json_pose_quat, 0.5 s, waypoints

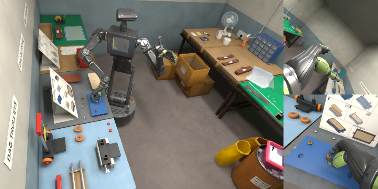R 575 -82 45, 32 18 -93, 49 -87 0, 5, tips 15 32 124, 16 59 125, 7 45 63, -10 43 56, -22 42 51. L 472 440 591, 99 -12 8, -10 -97 -22, 96, tips 15 12 123, 21 -106 124, 4 -106 125, -13 -107 122, -28 -104 102. Base. Camera 1685 335 1332, -72 -1 -70, -16 98 15
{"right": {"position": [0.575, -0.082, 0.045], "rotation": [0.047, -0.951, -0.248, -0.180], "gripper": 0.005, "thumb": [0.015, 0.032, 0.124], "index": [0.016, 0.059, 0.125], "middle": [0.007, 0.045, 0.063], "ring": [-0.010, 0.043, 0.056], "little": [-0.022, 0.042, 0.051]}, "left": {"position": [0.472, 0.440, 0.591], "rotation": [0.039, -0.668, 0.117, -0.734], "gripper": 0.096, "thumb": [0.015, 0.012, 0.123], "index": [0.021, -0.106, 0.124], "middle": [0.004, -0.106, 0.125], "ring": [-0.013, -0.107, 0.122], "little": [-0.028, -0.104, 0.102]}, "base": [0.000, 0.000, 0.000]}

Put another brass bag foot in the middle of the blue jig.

{"right": {"position": [0.576, -0.082, 0.035], "rotation": [0.050, -0.952, -0.244, -0.178], "gripper": 0.000, "thumb": [0.017, 0.046, 0.120], "index": [0.017, 0.047, 0.120], "middle": [0.007, 0.044, 0.063], "ring": [-0.011, 0.042, 0.056], "little": [-0.021, 0.041, 0.051]}}
